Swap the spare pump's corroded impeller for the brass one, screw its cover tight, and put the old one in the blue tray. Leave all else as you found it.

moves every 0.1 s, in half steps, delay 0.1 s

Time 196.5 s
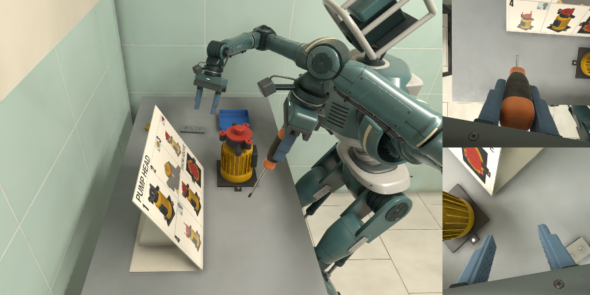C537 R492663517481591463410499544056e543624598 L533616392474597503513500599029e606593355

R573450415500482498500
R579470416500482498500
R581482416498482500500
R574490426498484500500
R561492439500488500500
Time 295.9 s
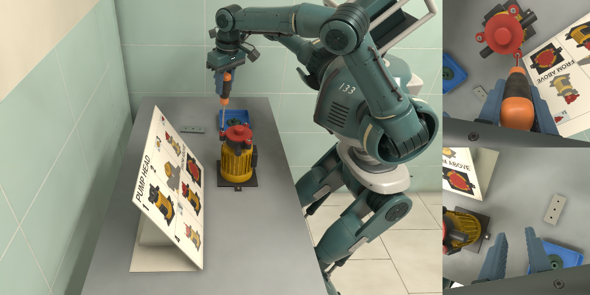C537 R501642533464590477447500585024e557617607 L505627483495600505426500433029e568563435

L500510500500590498500
L502510500498610498500
L502510500498620500500
L502510498498622500500
L502510498500624500500
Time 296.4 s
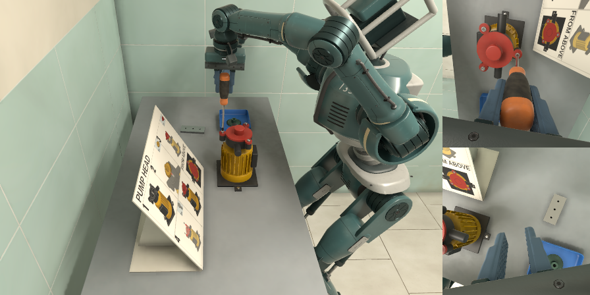C537 R501642533464590477447500585024e557617607 L505627483502600507404500527029e559570428

L502510496500624500500e474528494
L502510496498622500500
L500510498498622502500
L500510498498622502500
L498510496498622500500
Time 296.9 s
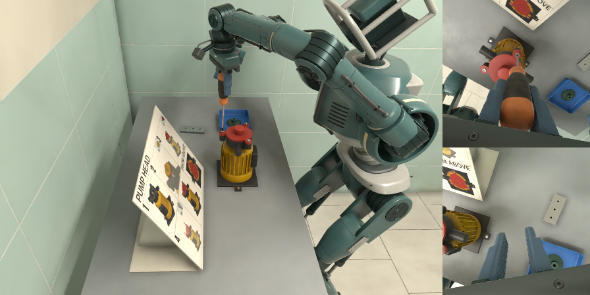C537 R501642533464590477447500585024e557617607 L506627482506600501481500598029e554577427

L498510496498622502500
L498512496498622502500
L496512498498622502500e490514499
L496512498498622502500e492512497
L496512498498624502500e490514493
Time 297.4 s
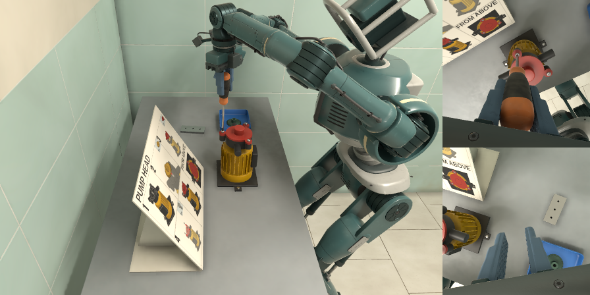C537 R501642533464590477447500585024e557617607 L506628482504600495572500569029e551581427

L496512498500624502500e487516489
L494512500500622500500e489516487
L494512502500622502500
L496512502500622502500
L496512502500622502500
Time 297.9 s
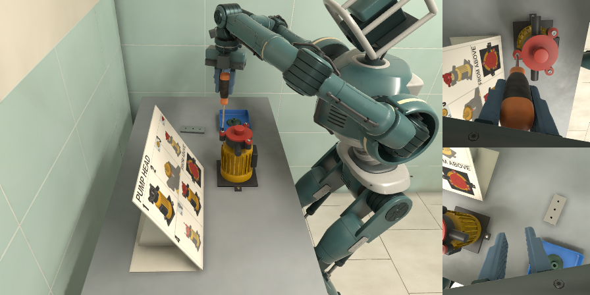C537 R501642533464590477447500585024e557617607 L505628482497600494594501466029e549584424

L496512502500622500500
L496512504500622500500
L498512504500622500500
L500512504500624500500e491520483
L500512504500624500500e493520483
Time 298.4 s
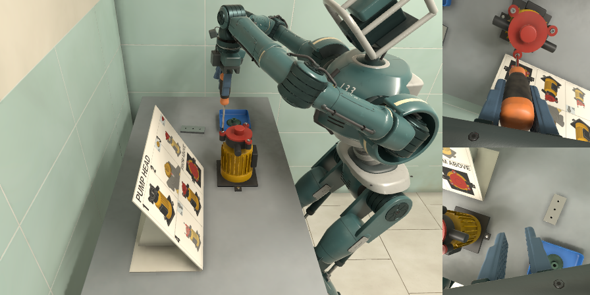C537 R501642533464590477447500585024e557617607 L505628482493600499513500401029e546589420

L500512502500620500500
L500512502500602500500
L500512502500580500500
L500512502500546500500
L500512502500518498500
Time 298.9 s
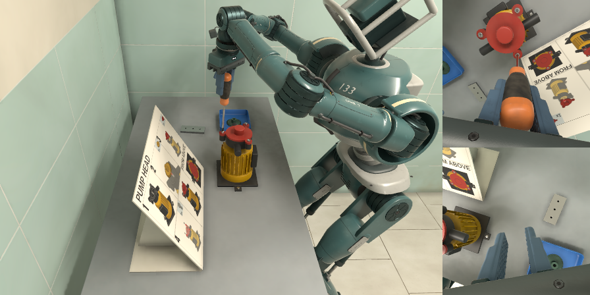C537 R501642533464590477447500585024e557617607 L505628483495600505429500429029e544594418

hold
hold
L500500500
L500490500500492500500
L500488498500450500500
L500490498500406500500
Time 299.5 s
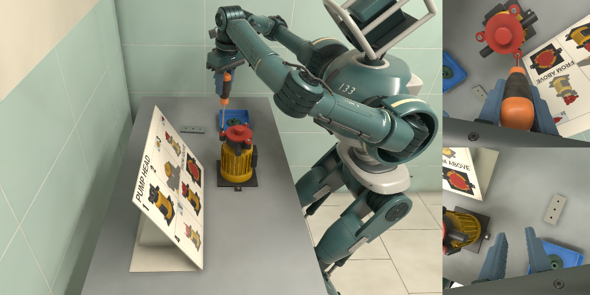C537 R500642533464591477447500585024e557617607 L505627483495600505430500429029e545593418

L500496500500384498500
L500498500500378498500
L500500498500378500500e513474513
L500500496500378500500
L500500498500378500500
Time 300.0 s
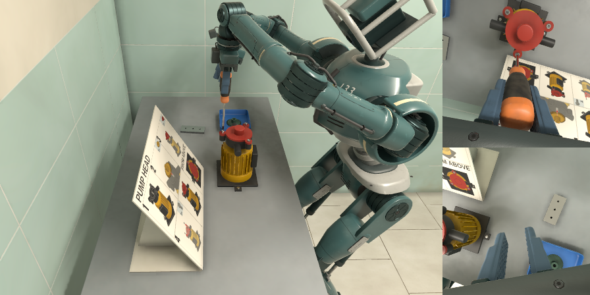C537 R500642533464591477447500585024e557617607 L505626482493600498521500402029e547588421

L502500498500378500500
L502500498502378500500
L502498500502376500500
L502500500500376498500e509484519
L502500500500378498500
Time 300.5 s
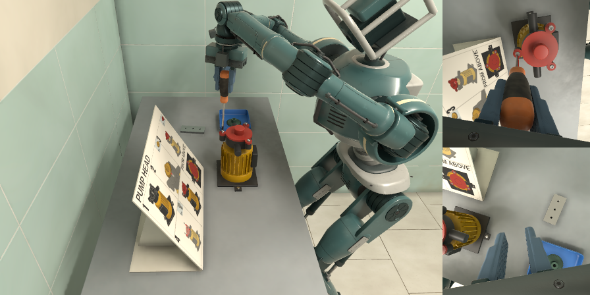C537 R500642533464591477447500585024e557617607 L505626482499600493599500488029e550583426

L502500500500378500500
L502500500500378500500
L502498502500378500500
L502498502500378500500e512484503
L502500502500378500500
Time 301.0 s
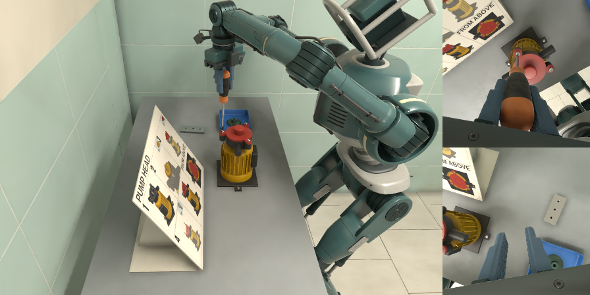C537 R500642533464591477447500585024e557617607 L506626482505600495563500578029e551581427

L500500502500378500500
L500500502500378498500
L500500502500378498500e520474500
L500498502500378500500
L498498502500376500500
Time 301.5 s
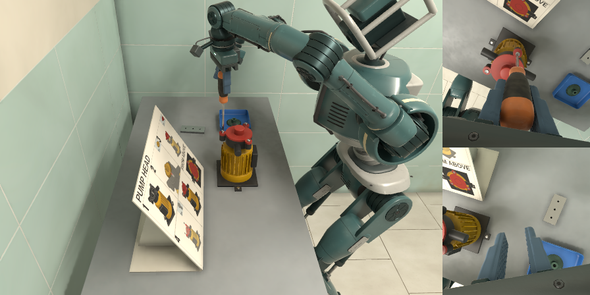C537 R500642533464591477447500585024e557617607 L506626482506600503448500585029e556574427

L498500502500376500500
L498500500500378498500
L500500500500378498500
L498500500500378500500e534470525
L498502500500378500500
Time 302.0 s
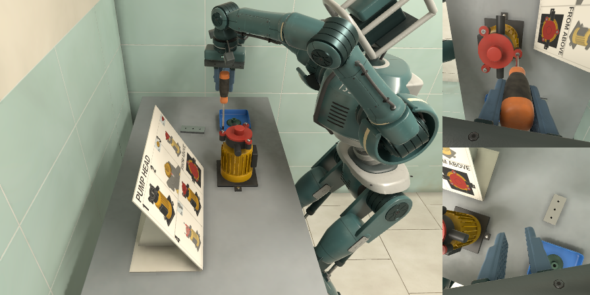C537 R501642533464591477447500585024e557617607 L505626483500600507400500501029e561568429

L498504500500386500500
L498512500500428500500
L500518500500480500500
L500512500500544500500
L502510500500596500500
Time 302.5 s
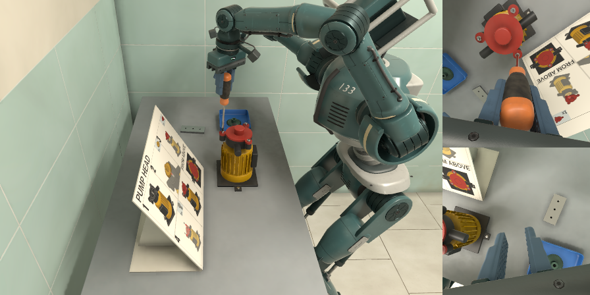C537 R501642533464590477447500585024e557617607 L505627483495600505427500432029e567564435

L500510500500620498500
L502510500500626500500
L502510500500626500500e469530482
L502510498500626500500
L502510498498626500500
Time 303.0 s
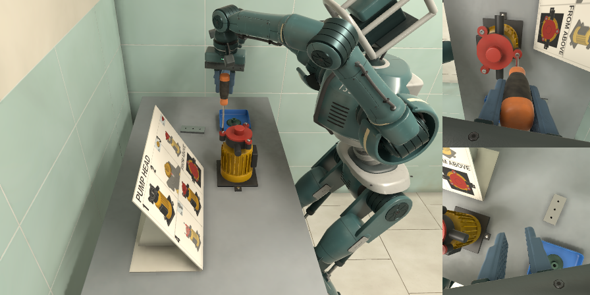C537 R501642533464590477447500585024e557617607 L506628483501600507403500524029e560570428

L500510498500626500500
L500510496500624500500
L500510496500624500500
L500510496498626500500
L498510496498626500500e486522503
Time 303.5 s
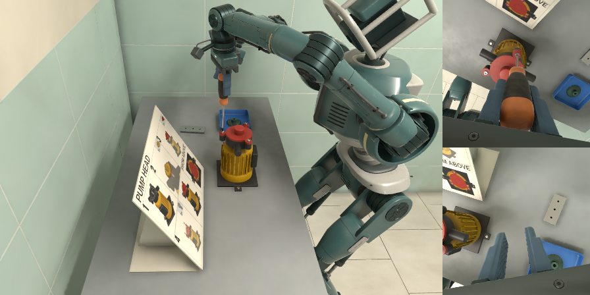C537 R501642533464590477447500585024e557617607 L506628482506600502479500598029e553577426

L498510496498626500500e488518501
L496510496500626500500e488518499
L496510498498626500500e488518495
L496510498498624500500e489518491
L496510498500624500500e489516487
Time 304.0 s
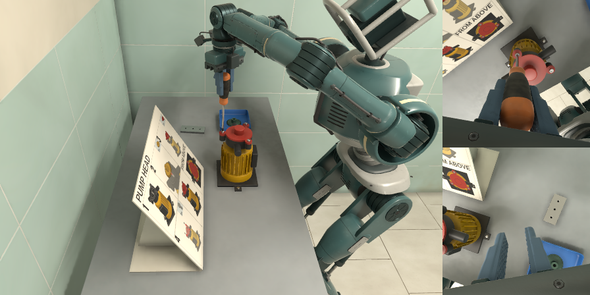C537 R501642533464590477447500585024e557617607 L506628482503600494586501551029e550582427

L496510498500626500500
L496510500500626500500
L496510500500626500500
L496510500500624500500
L496510500500624500500
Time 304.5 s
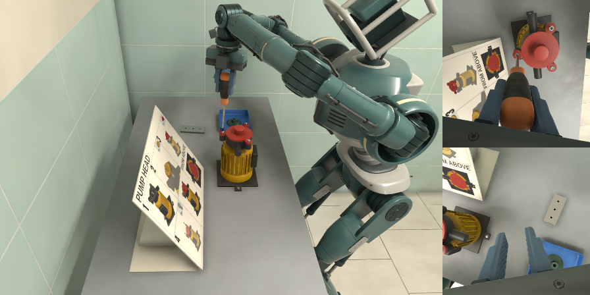C537 R501642533464590477447500585024e557617607 L505628482496600494589501455029e548585423

L496510502500626500500e491520481
L498510502500626500500e491520481
L498510502500626500500e489524483
L498510502500624500500e487526485
L498510502500624500500
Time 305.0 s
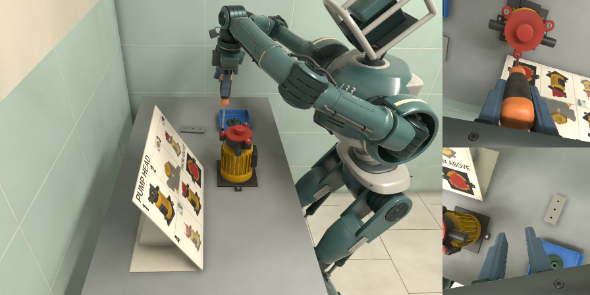C537 R501642533464590477447500585024e557617607 L505628482492600500498500400029e546590419

L500510502500618500500
L500510500500576500500
L500510500500530500500
hold
hold
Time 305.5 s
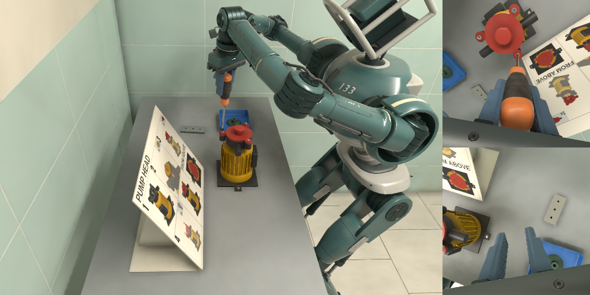C537 R501642533464590477447500585024e557617607 L505628483494600505429500430029e544594417

L498500500
L498492500500494498500
L498488498500452498500
L498490498500406500500
L498496498500382500500
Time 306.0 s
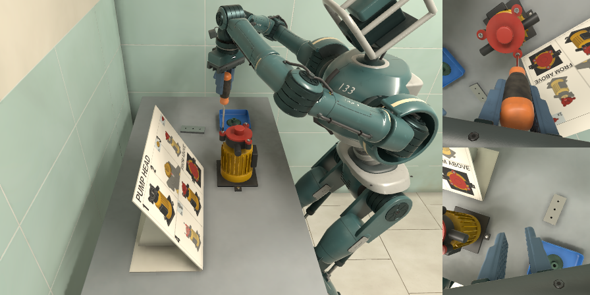C537 R501642533464591477447500585024e557617607 L505627482494600504447500415029e545591418

L500500498502378498500
L500500496502378498500e511476513
L500500496500378500500
L500498498500378500500
L502498500500378500500
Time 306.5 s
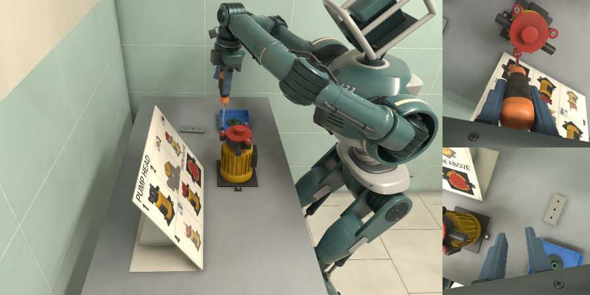C537 R501642533464591478447500585024e557617607 L505627482493600497543500410029e547587421

L502500500500376498500
L502500498500376500500
L502500498500378500500e509484513
L502500500502378500500
L502498500502378500500
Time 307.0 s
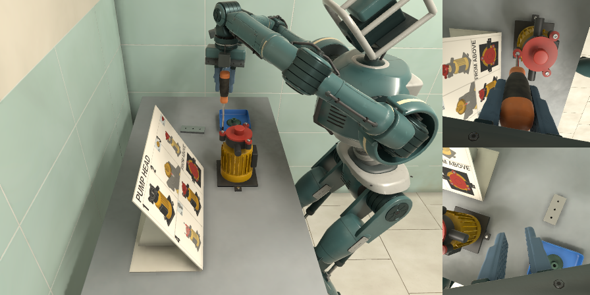C537 R500642533464590477447500585024e557617607 L505626481501600493599500510029e550582426

L502500502500378498500
L502500502500378498500
L502500502500378500500e512482505
L500498502500378500500
L500498502500378500500
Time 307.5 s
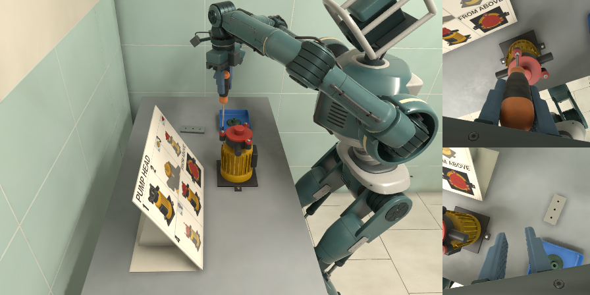C537 R500642533464591477447500585024e557617607 L506626482506600498534500594029e552579428

L500500502500378498500
L500500502500376498500
L500500502500376500500e522470500
L500498502500378500500
L500498502500378500500
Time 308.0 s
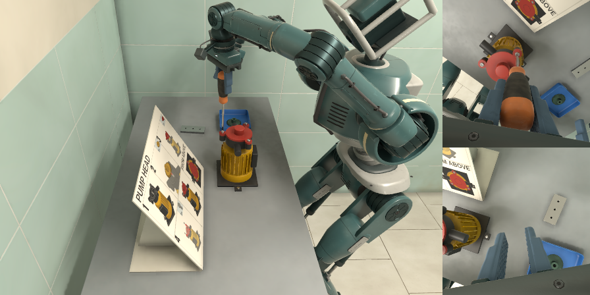C537 R500642533464591477447500585024e557617607 L506626483505600504438500578029e556574427

L498500500500378498500
L498500500500378498500
L498500500500378500500e534470525
L498502500500378500500
L498504500500386500500
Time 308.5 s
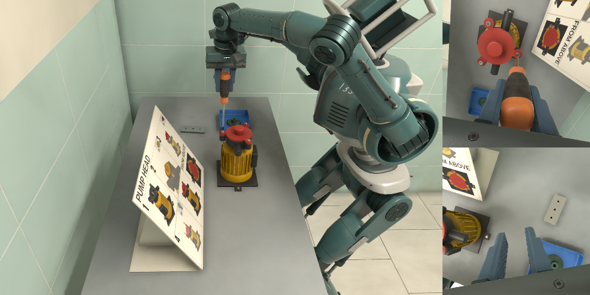C537 R500642533464591478447500585024e557617607 L505626483498600507402500479029e563567430

L498512500500428500500
L500518500500480500500
L500514500500544500500
L502510500500596500500
L500510500500620498500e466528471
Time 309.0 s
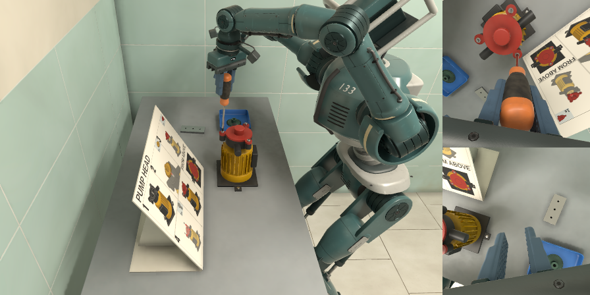C537 R501642533464590477447500585024e557617607 L505628483495600506414499449029e565566431

L502510500500624498500
L502510500498626500500
L502510498500626500500
L502510496500626500500
L502510496500626500500
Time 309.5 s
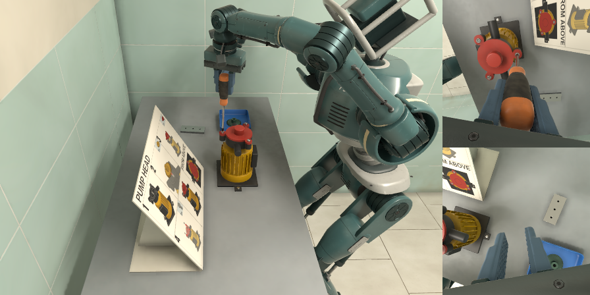C537 R501642533464590477447500585024e557617607 L506628483504600506416500555029e557573426

L500510496498626500500
L498510496498624500500e480526502
L498510496498624500500e484522503
L498510496498626500500e486522501
L498510496498626500500e486522499
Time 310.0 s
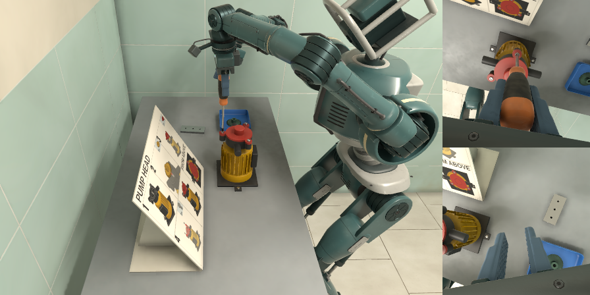C537 R501642533464590477447500585024e557617607 L506628482507600500501500600029e553578427

L496512496500626500500e488520497
L496512496500626500500
L496512498498624500500
L496512498498624502500
L496512498500626500500
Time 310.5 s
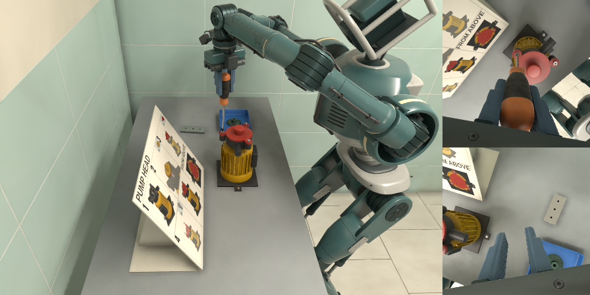C537 R501642533464590477447500585024e557617607 L506628482503600494591500542029e550583426

L494512498500626500500
L494512500500626500500
L496512500500624500500e489516481
L496512502500626500500e492516479
L496512502500626500500
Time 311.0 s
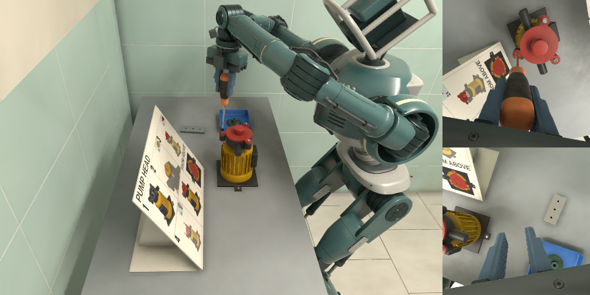C537 R501642533464590477447500585024e557617607 L505628482494600495570501428029e547587421

L498512502500626500500
L498512502500624500500
L498512502500624500500
L498512502500626500500
L500512502500618500500
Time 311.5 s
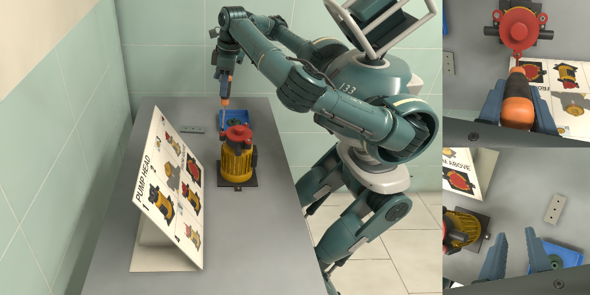C537 R501642533464590477447500585024e557617607 L505628482493600503465500406029e545593418

L500512500500576500500
hold
hold
hold
L498502500
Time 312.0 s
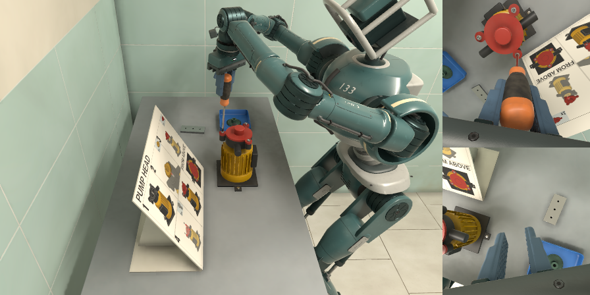C537 R501642533464590477447500585024e557617607 L505628483494600506429500430029e544595417

L498492500500494498500
L498490500500452498500e508480507
L500490498500406500500
L500496498500384500500
L500498498500378500500
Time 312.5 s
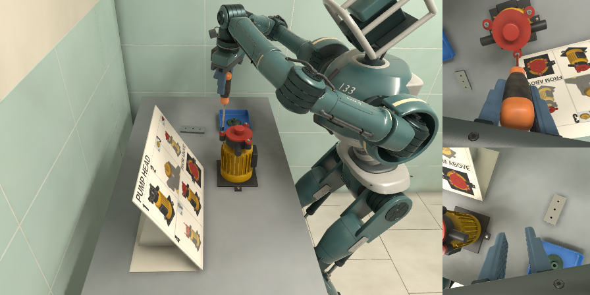C537 R501642533464591477447500585024e557617607 L505627482493600502466500406029e545591418

L498500498500376498500
L500500498500378498500
L500500498500378500500
L502500498500378500500e511480517
L502498498502378500500
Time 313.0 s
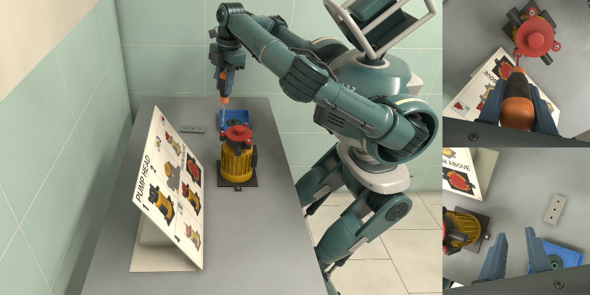C537 R500642533464591477447500585024e557617607 L505627482496600494578500437029e548586423

L502498498502378500500
L502500498500378500500
L502500500500378498500
L502500502500376498500e509486513
L502500500500376500500
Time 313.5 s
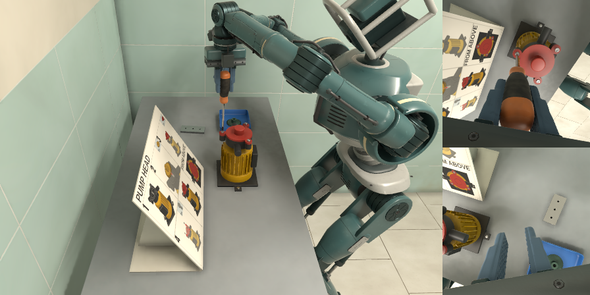C537 R500642533464591477447500585024e557617607 L506627482504600494590499543029e550582427

L502500502500378500500
L502500502500378500500
L500500502500378500500
L500498502500378500500e516480499
L500498502500378498500
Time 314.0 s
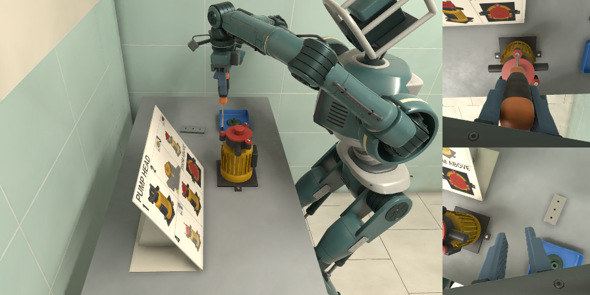C537 R500642533464591477447500585024e557617607 L506627482507600499512500599029e552579427

L500498502500378498500
L500500502500376500500
L500500502500376500500
L498500500500378498500e528468506
L498500500500378498500
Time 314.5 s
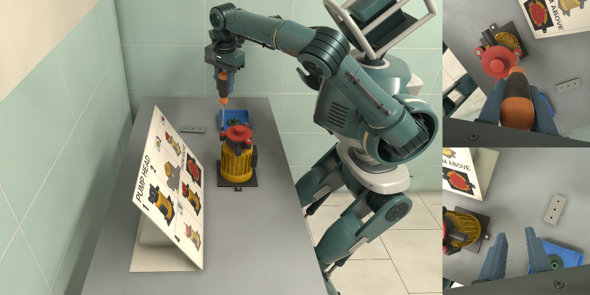C537 R501642533464591477447500585024e557617607 L506627483504600506416500553029e557573427

L498498502500378500500
L498500502500378500500
L498502500500378500500
L498506498500386498500
L498512498500428500500e522486526
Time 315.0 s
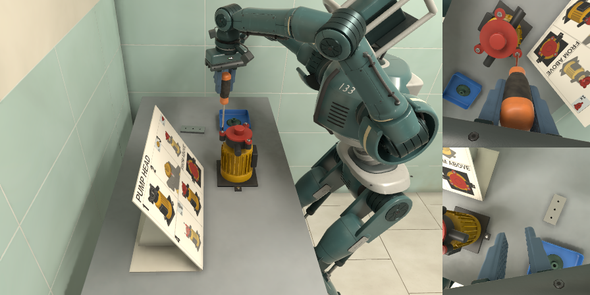C537 R501642533464591477447500585024e557617607 L505627483496600506420500440029e566564433

L500516500500480500500
L502512500500546500500
L502512500500596500500
L500512500500620498500
L502512500498624500500
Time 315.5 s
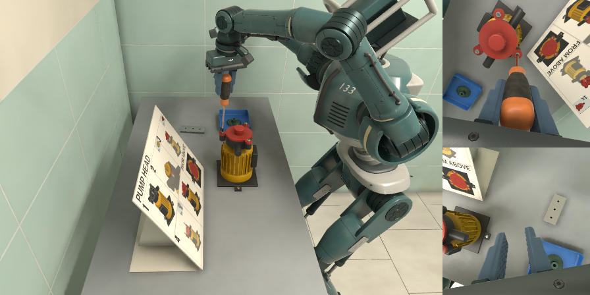C537 R501642533464590477447500585024e557617607 L505628483497600507405499469029e565565431

L502512500498626500500
L502512498500626500500
L500512496500626498500e471532490
L500512496500626500500e476530496
L500512498498626500500e476532500
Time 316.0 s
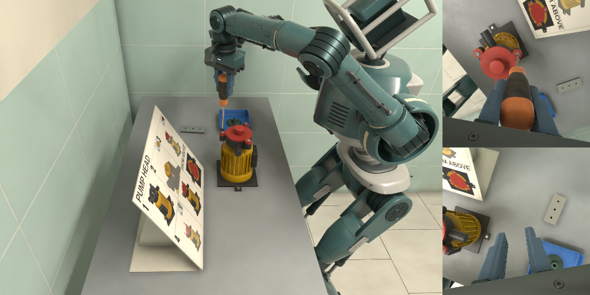C537 R501642533464590477447500585024e557617607 L506628483505600505439499579029e556574426

L500512498498626500500e476532500
L500512496500624500500e480526498
L498512496500624500500e484524499
L498512496498626500500e484522499
L496512498498626500500e488520497
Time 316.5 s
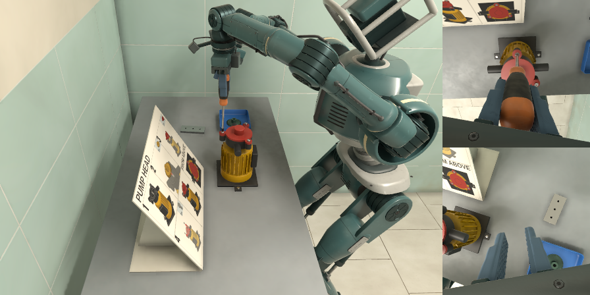C537 R501642533464590477447500585024e557617607 L506628482506600498534500594029e552579427

L496512496500626500500
L496512498500626500500
L496512498498626500500
L496512500498626500500
L496512498500626500500
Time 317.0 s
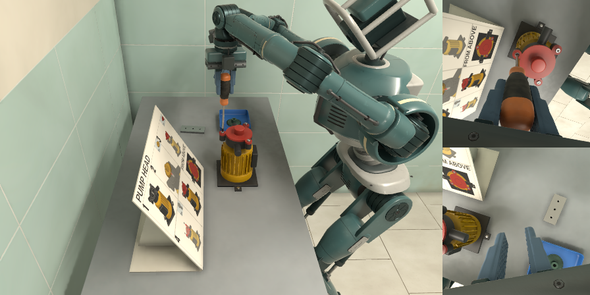C537 R501642533464590477447500585024e557617607 L506628482500600492600501509029e549583426

L496512498500624500500e492516479
L494512500500624500500e491516481
L496512502498626500500e489520481
L496512502498626500500e488524479
L496512500500626500500e488526479
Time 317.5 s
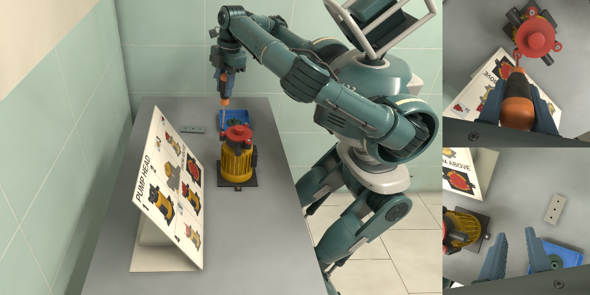C537 R501642533464590477447500585024e557617607 L505628482493600496551500414029e547587422

L498512500500624498500e489526481
L498512502500624500500
L500512502498626500500
L500512502498618500500
L498512500500576498500
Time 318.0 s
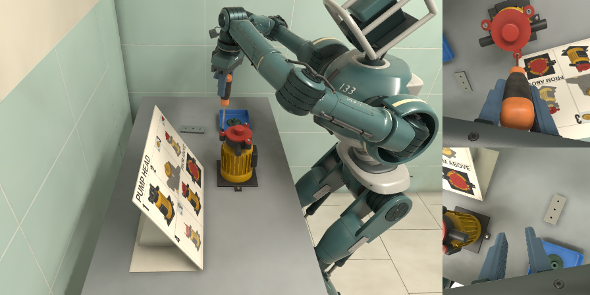C537 R501642533464590477447500585024e557617607 L505629483493600504438499422029e545593417

hold
L498512498500506498500
hold
L498510500
L498502500
L498494500500494498500
